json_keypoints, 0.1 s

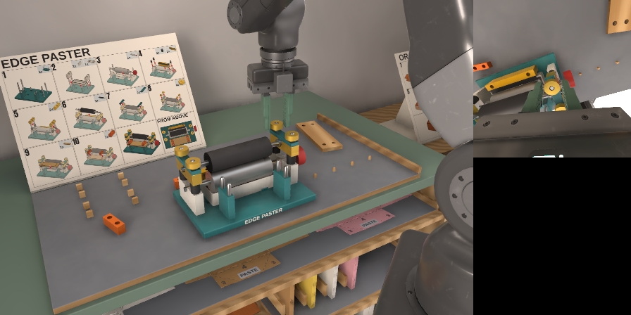R 454 -256 962, 1 0 -100, -74 -68 -1, 32. Base. Camera 122 483 1319, 44 -76 -48, -87 -49 -4
{"arm": {"points": [453.2, -256.2, 1082.3, 473.2, -238.1, 962.5, 434.7, -273.4, 962.2]}, "base": [0.0, 0.0, 0.000]}

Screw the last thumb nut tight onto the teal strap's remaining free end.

{"arm": {"points": [453.8, -255.5, 1082.6, 462.8, -230.7, 962.6, 446.3, -280.3, 962.5]}}
